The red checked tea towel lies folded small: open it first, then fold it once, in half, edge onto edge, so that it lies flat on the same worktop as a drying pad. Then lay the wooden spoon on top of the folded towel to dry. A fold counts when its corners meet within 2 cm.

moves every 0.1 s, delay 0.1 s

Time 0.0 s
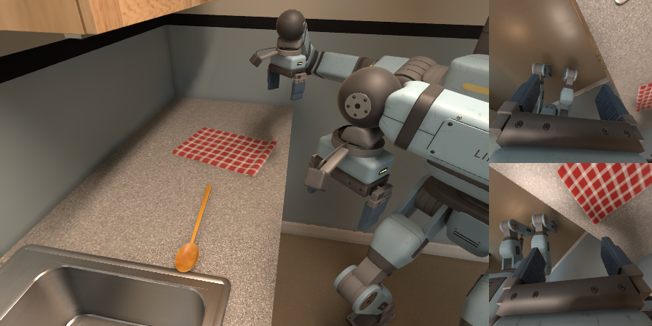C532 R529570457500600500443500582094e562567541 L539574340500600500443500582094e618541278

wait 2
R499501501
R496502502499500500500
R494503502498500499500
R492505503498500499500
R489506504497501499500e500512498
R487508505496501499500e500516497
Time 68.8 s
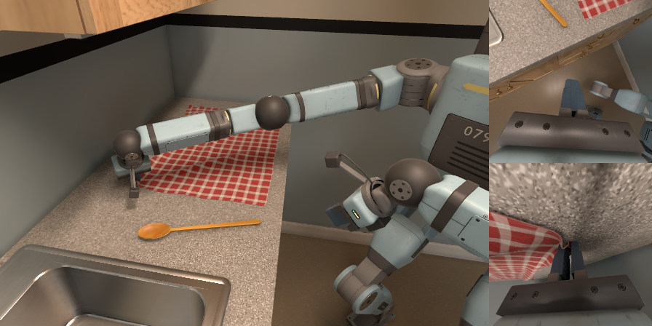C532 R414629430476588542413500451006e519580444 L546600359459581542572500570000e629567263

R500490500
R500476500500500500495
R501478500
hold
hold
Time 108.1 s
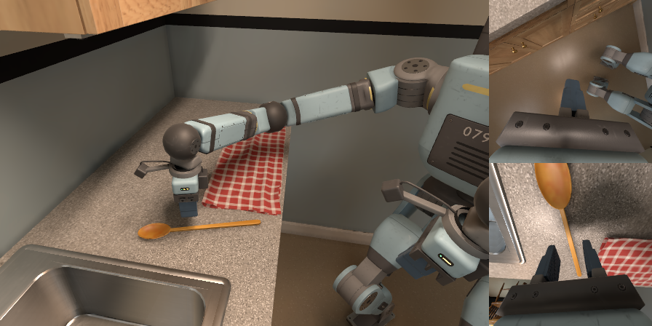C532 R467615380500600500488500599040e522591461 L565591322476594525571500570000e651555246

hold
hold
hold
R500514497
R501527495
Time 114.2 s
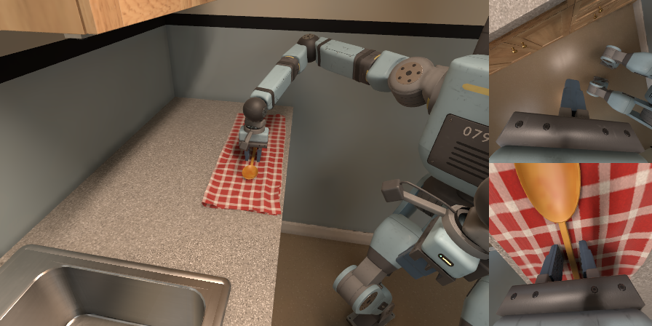C532 R508631462500600500401500514030e562554541 L565591322476594525571500570000e651555246

R500494500500500500504
R500484500
R500471501500500500516
R502460502
R505452505
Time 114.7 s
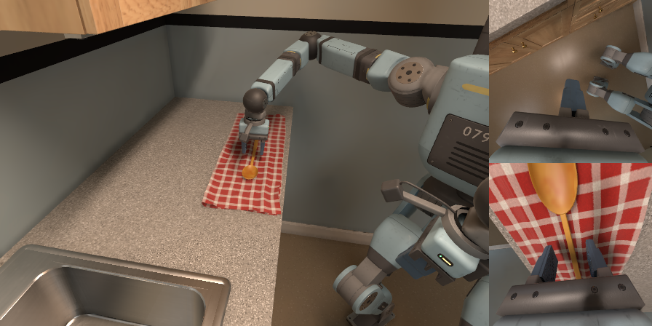C532 R508621462500600500401500514050e563552542 L565591322476594525571500570000e651555246

R507447510
R510445514
R513446518e527480510
R514454518
R512466515
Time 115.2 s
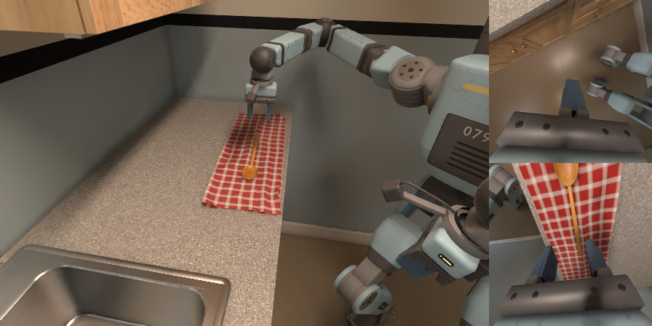C532 R514590470499600500401500514050e577539548 L565591322476594525571500570000e651555246

R507480510
R502492505
hold
hold
hold
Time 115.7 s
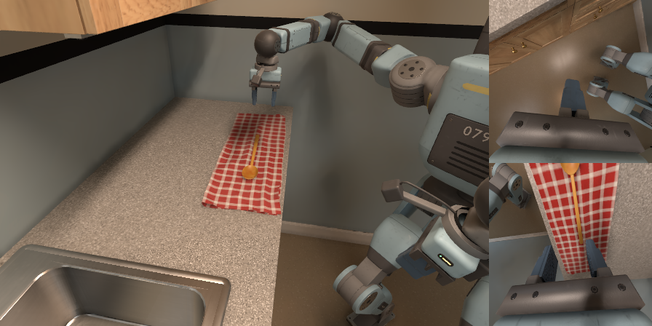C532 R516584473500600500401500514050e581537549 L565591322476594525571500570000e651555246

L500500500500500500540
L500500500500500500540
L500500500500500500540
L500500500500500500540
L500500500500500500540
L500500500500500500540
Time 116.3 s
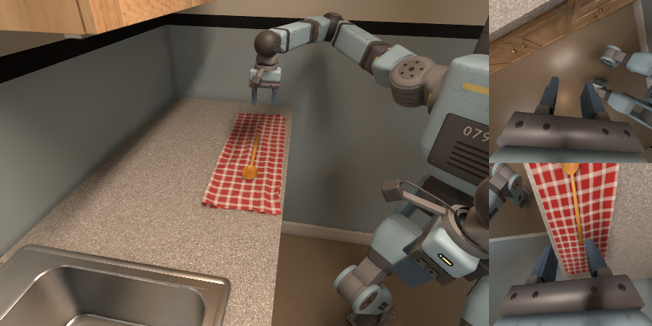C532 R516584473500600500401500514050e581537549 L565591322476594525571500570058e651555246

L500500500500500500535
hold
hold
hold
hold
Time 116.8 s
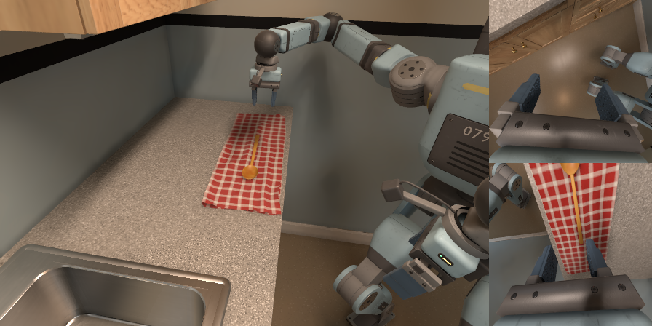C532 R516584473500600500401500514050e581537549 L565591322476594525571500570093e651555246

hold
hold
hold
hold
hold
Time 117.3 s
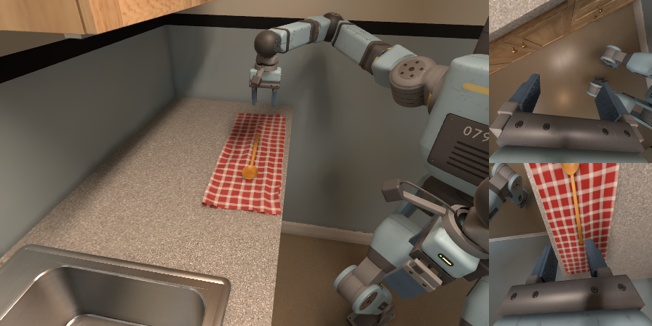C532 R516584473500600500401500514050e581537549 L565591322476594525571500570093e651555246

done
